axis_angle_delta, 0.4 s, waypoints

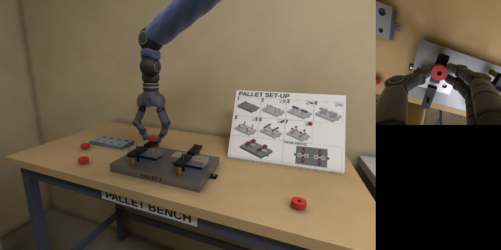R 660 -316 961, 0 0 -100, -4 -100 0, 32, tips 0 -28 177, 15 27 178, -15 26 178. Base. Camera -187 -543 1239, 96 10 -26, 10 -99 1

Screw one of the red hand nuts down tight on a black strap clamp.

position: 0.0 0.0 0.0; rotation: 0.00 0.00 1.00 6.8; gripper: 1.3; thumb: 0.0 1.7 -0.6; index: 0.0 -1.3 -0.4; middle: 0.0 -1.3 -0.4
base: 0.0 0.0 0.0
